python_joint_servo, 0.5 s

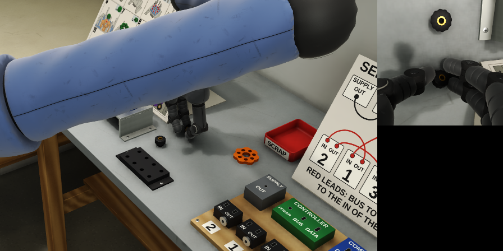R joints 117 40 -120 119 -63 9 91, 689 -167 27, 7 11 -99, 23 97 12, 13, tips 0 -18 176, 15 13 176, -15 21 178. Torso joints 547. Camera -159 -977 832, 60 57 -56, 71 -70 5
arm.servo_j([2.039, 0.693, -2.093, 2.076, -1.097, 0.163, 1.585])
arm.gripper.move(0.013)
arm.move_thumb(0.000, -0.018, 0.176)
arm.move_index(0.015, 0.013, 0.176)
arm.move_middle(-0.015, 0.021, 0.178)
torso.move(0.547)

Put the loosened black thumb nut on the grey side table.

arm.servo_j([2.045, 0.697, -2.089, 2.076, -1.103, 0.171, 1.583])
arm.gripper.move(0.001)
arm.move_thumb(0.000, -0.012, 0.173)
arm.move_middle(-0.015, 0.011, 0.175)
